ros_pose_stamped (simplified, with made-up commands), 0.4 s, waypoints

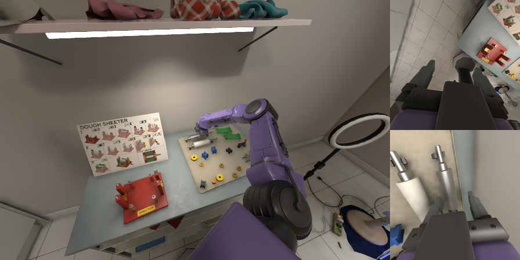R 605 -545 73, 47 -18 -87, 81 -30 50, 63. L 550 300 475, 0 0 -100, 0 -100 0, 94. Base. Head -42 42. Camera 112 -57 718, 55 -50 -67, -67 -74 0
right_pose: {position: {x: 0.6055, y: -0.5446, z: 0.0728}, orientation: {x: 0.794, y: 0.550, z: 0.147, w: 0.213}}
right_gripper: {position: 0.0626}
left_pose: {position: {x: 0.5500, y: 0.3004, z: 0.4749}, orientation: {x: -1.000, y: 0.000, z: 0.000, w: 0.000}}
left_gripper: {position: 0.0940}
base: {forward: 0.0000, left: 0.0000, turn_left: 0.000}
head: {pan: -0.740, tilt: 0.732}

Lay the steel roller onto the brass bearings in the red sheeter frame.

right_pose: {position: {x: 0.6156, y: -0.5385, z: 0.0282}, orientation: {x: 0.794, y: 0.550, z: 0.147, w: 0.212}}
left_pose: {position: {x: 0.5496, y: 0.3007, z: 0.4751}, orientation: {x: -1.000, y: 0.000, z: 0.000, w: 0.000}}
head: {pan: -0.739, tilt: 0.732}
